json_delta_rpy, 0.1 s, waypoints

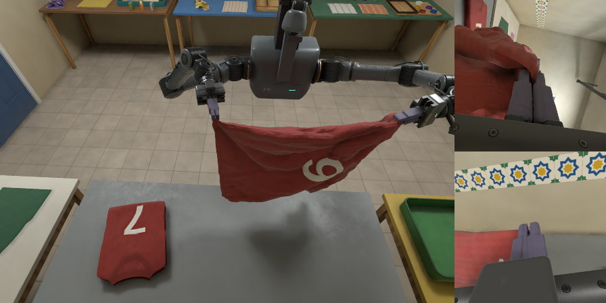R 593 -288 1394, 96 25 -14, 26 -97 0, 2. L 586 287 1397, 30 -94 -14, 4 -13 99, 6. Base. Camera 1201 -210 1937, -64 -4 -76, -6 100 0

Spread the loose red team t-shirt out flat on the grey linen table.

{"right": {"position": {"x": 0.0, "y": -2.9, "z": -0.2}, "rotation": {"roll": -0.4, "pitch": 0.2, "yaw": -0.1}}, "left": {"position": {"x": -0.2, "y": -0.1, "z": 0.0}, "rotation": {"roll": 0.0, "pitch": 0.0, "yaw": -0.1}, "grip": 0.00}, "base": {"forward": 0.0, "left": -0.3, "turn_left": 0.0}}
